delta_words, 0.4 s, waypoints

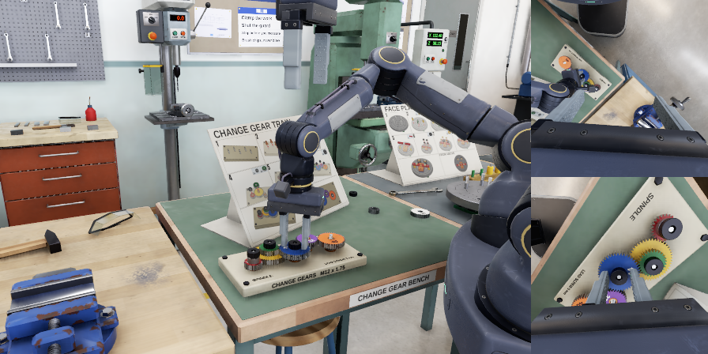R 66 384 799, 0 100 0, -96 0 30, 33. L 61 32 601, 0 100 0, -42 0 -91, 110. Base. Camera 449, 0 29 96, 100 -1 0

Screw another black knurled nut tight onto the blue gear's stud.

R right 0 ccw 50 L tipaway 0 B499500500
